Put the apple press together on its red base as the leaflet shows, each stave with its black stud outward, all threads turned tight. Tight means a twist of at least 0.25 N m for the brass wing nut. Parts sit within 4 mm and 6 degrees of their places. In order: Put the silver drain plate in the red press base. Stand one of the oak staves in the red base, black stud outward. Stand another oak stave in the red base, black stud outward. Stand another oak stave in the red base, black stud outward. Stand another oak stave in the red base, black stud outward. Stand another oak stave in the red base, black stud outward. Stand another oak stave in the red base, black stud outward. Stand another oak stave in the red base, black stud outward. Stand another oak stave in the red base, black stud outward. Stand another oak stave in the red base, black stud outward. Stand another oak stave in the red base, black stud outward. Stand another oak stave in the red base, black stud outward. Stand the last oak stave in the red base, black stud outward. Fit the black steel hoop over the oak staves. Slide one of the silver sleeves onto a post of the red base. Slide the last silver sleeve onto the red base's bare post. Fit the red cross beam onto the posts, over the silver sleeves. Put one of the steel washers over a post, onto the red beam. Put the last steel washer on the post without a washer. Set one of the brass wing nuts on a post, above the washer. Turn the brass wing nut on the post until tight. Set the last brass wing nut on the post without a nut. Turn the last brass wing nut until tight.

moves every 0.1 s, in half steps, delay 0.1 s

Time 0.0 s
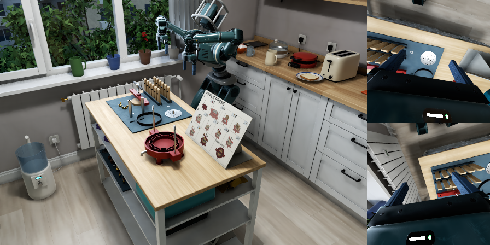C529 R455671835500600500550500414110e449630910 L505680743500600500550500413110e580620738

hold
R508500506
R519500515
R538498531
R559500546
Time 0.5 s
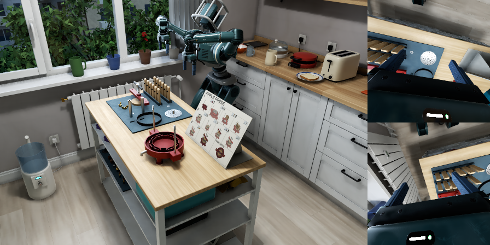C529 R459671839500600500550500414110e450630913 L505680743500600500550500413110e580620738

R574500556e513494546
R579500561e518490549
R577500561e519492545
R570500557e517494539
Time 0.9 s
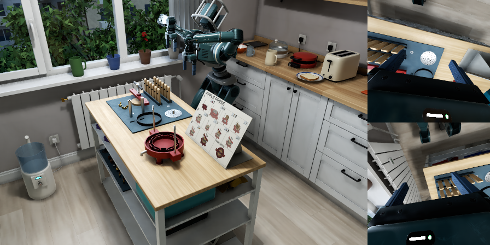C529 R475671851499600499550500414110e453628922 L505680743500600500550500413110e580620738

R556500545
R538500531
R522498519
hold
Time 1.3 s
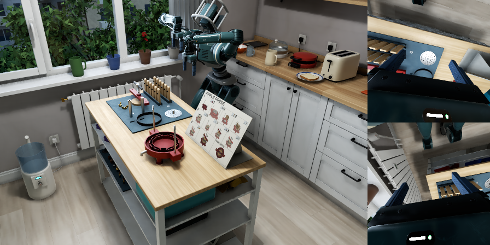C529 R484671857500600500551501414110e455628926 L505681742500600500550500414110e580620738

hold
hold
R501496510 L502492508
R501486510e503488503 L502482508e500488500
R501470510e503470503 L502468508e500472500
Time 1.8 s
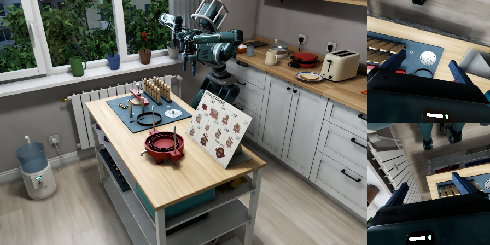C529 R484671857500600501551501414110e455627927 L505680742500600500550500413110e580619738

R505458509e501458502 L505456509e500460500
R508498508 L508496506
R506496507498500501500 L506490507
hold
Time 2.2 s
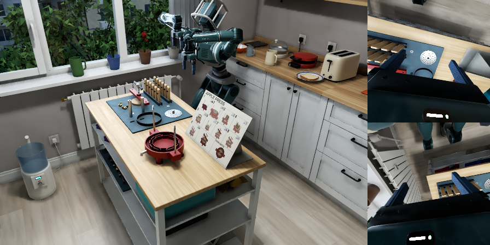C529 R483670857500600501551500414110e455625927 L504679743500600500550500413110e580618738

hold
hold
R506498507498500501500
Re492512494
Re487518491
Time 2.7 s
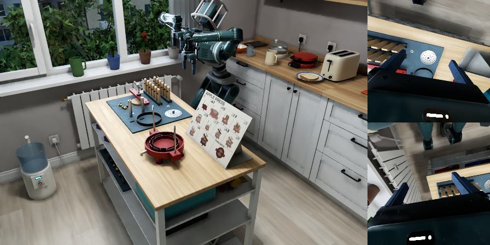C529 R484670857501600501551501414110e454626926 L504679743500600500550500413110e580618738

Re484522488
R499500502500500500500
hold
hold
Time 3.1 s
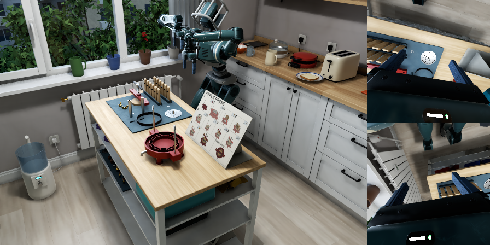C529 R484670858500600500551500414110e452629925 L505678744500600500550500413110e580618738

hold
hold
L499502498498502501500
L500506494496508501500
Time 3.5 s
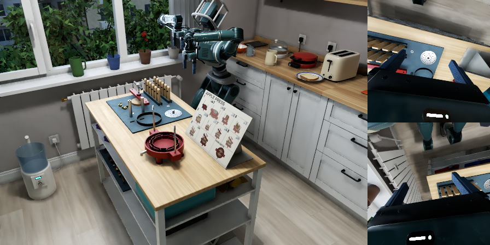C529 R484670858500600500551500414110e452629925 L505678743499600499550499413110e580618738

L498514486492516502500e503496503
L498522478487526504500e505494505
L497530468477536506500e510492507
L496536455469546509500e515492508
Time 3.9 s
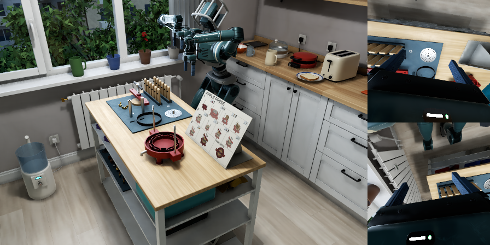C529 R484670858500600500551500414110e452629925 L505682738496599489533491406110e581617739

L496540447465558510500e519490509
L496540447460570507500e522488512
L498540455457580504500e525488514
L500538469454590500500e529488515
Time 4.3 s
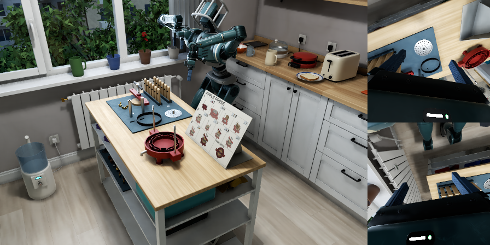C529 R484670858500600500551500414110e452629925 L504691727480592467486464408110e586615741

L503536487456596500500e532488516
L502534508461596501500e532488518
L490508509468570513500e531486521
L475478501481540530500e527484524
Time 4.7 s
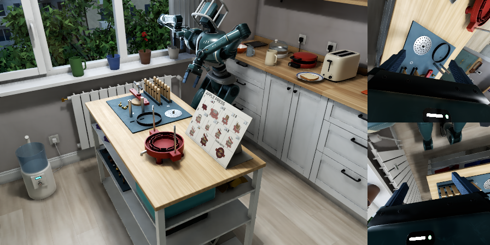C529 R484670858500600500551500414110e452629925 L504697726454581462439441447110e592612745

L471462500494524537500e526482526
L480464510500522531500e526484526
L494474522505524524500e526486526
L504482530507526517500e525488524
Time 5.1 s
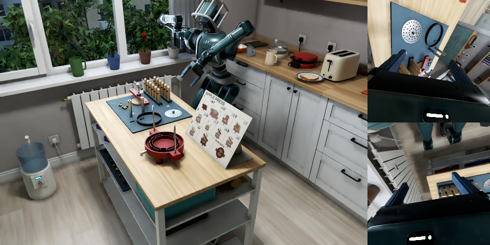C529 R484670858500600500551500414110e452629925 L500690728431567471446427459110e598609751

L512490534510524512500e523490523
L518498534510522506500
L524504533511520501500
L522504527508516498500
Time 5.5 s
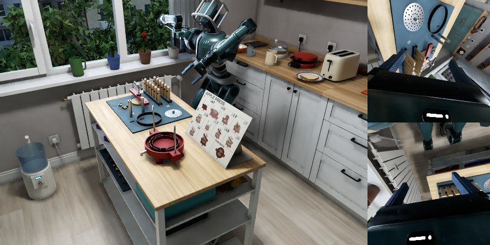C529 R484670858500600500551500414110e452629925 L503689736425565488443427463110e603607755

L520504521507512496500e510494512
L514504515505508496500e508498508
L508504508504504499500e505500503
hold
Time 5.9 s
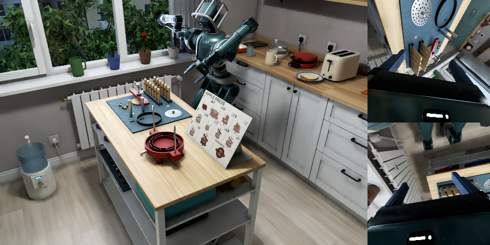C529 R484670858500600500551500414110e452629925 L507690739425566496439429464110e604607757

hold
hold
hold
L499498498500502500500
L499494498499504504500
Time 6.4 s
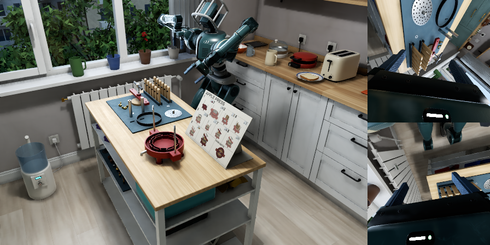C529 R484670858500600500551500414110e452629925 L507690739425566496439429464110e604606757

L498488501500506506500
L499482502499510511500
L499476502497514513500
L501474504498518515500e541536491
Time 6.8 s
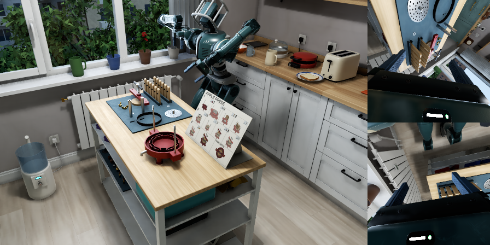C529 R484670858500600500551500414110e452629925 L506686739421561501442425469110e609610756

L501472504498522515500e544544488
L504472507497526518500
L505474511495530518500e543558484
L506476515493532519500e540566480
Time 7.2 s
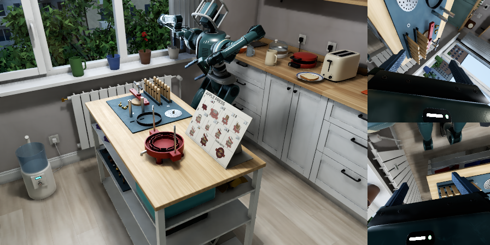C529 R484670858500600500551500414110e452629925 L507680741415551515447417482110e619621753

L509482518491536519500e533572476
L510490522488540518500e528578474
L511498524486544516500e518582468
L509506526483546513500e507584465
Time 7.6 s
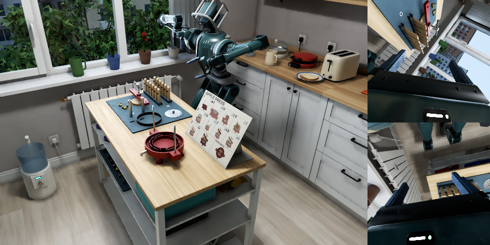C529 R484669858500600500551500414110e452629925 L510678745417542536456410503110e625637748

L508516529480546510500e494582464
L506524529475548509500e483580463
L505530526472550506500e468576459
L502534520469552500500e457564456
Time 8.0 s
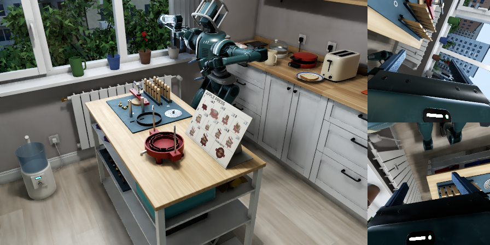C529 R484669858500600500551500414110e452629925 L511683751430545556468411533110e621654740

L498538515466550497500e446552455
L496538507461548494500
L495536497458546491500
Re500500500 L492532488457542489500e428518466
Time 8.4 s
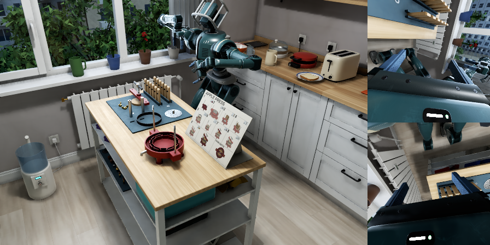C529 R484670858500600500551500414110e452629925 L510691753455565562482426565110e609663731

L490524478455538488500e427506469
Re500500500 L487514468453536486500e428490474
L488508464454530484500e428484481
L489498460454524484500e438476486
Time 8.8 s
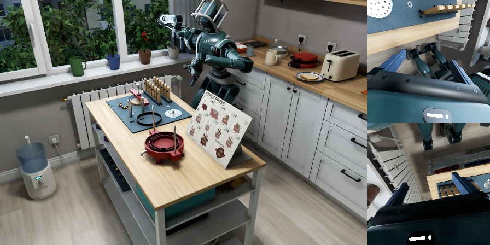C529 R484670858500600500551500414110e452629925 L508694747477586546496452588110e594662726

L490490457456520483500e441472489
L490482457458516485500e448468494
L491476459461512486500e453470496
L494474462466508489500e465470500
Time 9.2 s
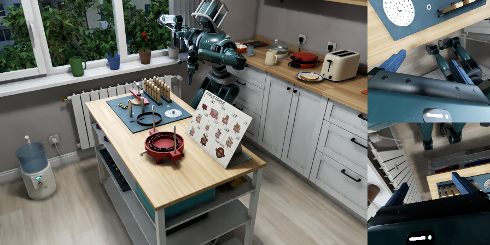C529 R484670858500600500551500414110e452629925 L506691738493598519504481598110e583656724

L495476468472506489500e469474500
L497478474477504492500e480478502
L497482482484502494500
L499488490489502497500
